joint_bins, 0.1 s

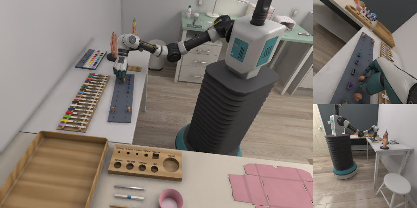R joints 48 29 73 55 -94 -51, 597 -368 815, 0 0 -100, 64 77 0, 13, tips 15 27 125, 16 66 125, 6 43 74, -10 40 66, -22 39 59. Torso joints 247. Base. Camera 1004 558 1516, -44 -60 -66, -85 53 8

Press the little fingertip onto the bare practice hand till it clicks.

128 128 127 128 129 127 13 128 128 128 128 128 128 128 128 128 128 128 128 128 128 128 128 128 128 128
